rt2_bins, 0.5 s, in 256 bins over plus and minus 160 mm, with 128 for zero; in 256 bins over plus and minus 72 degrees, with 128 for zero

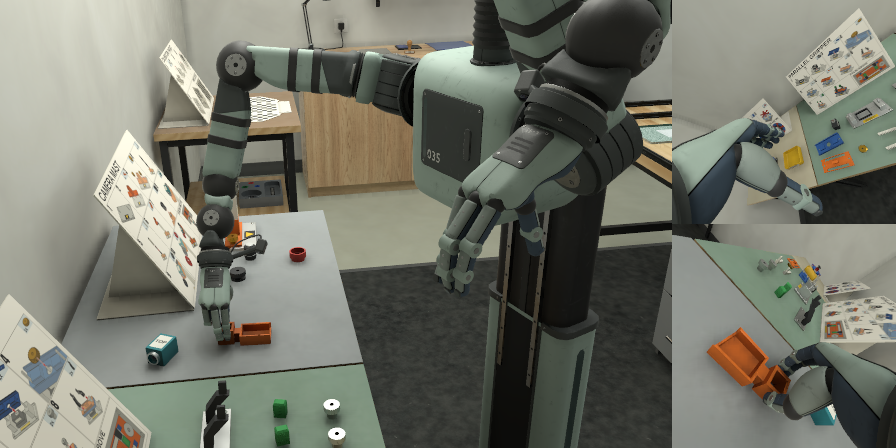R 446 -240 25, 1 1 -100, 46 89 1, 24, tips 12 21 104, 20 57 105, 7 57 105, -8 34 51. L 397 397 442, 0 0 -100, -100 0 0, 81, tips 13 10 103, 18 -89 104, 3 -89 105, -11 -90 102. Base. Camera 750 774 710, -43 -80 -42, -87 49 -3

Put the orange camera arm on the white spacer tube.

0 123 120 160 128 128 128 226 128 128 128 128 128 128 128 128 128 128 129 125 128 128 128 128 128 128 0 128 128 128 128 128 128 128 128 128 128 128 128 128 128 128
